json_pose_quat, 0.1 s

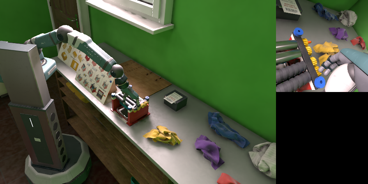R -104 -684 1010, -1 17 -99, -18 -97 -17, 54, tips 15 12 124, 21 79 126, 4 82 125. Base. Camera -1137 -915 1890, 79 14 -59, 19 -98 2
{"arm": {"position": [-0.104, -0.684, 1.010], "rotation": [0.086, -0.992, 0.092, 0.011], "gripper": 0.054, "thumb": [0.015, 0.012, 0.124], "index": [0.021, 0.079, 0.126], "middle": [0.004, 0.082, 0.125]}, "base": [0.000, 0.000, 0.000]}

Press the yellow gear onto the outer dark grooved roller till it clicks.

{"arm": {"position": [-0.108, -0.687, 1.010], "rotation": [0.087, -0.992, 0.092, 0.010], "gripper": 0.055, "thumb": [0.015, 0.011, 0.124], "index": [0.021, 0.083, 0.125], "middle": [0.004, 0.083, 0.125]}}
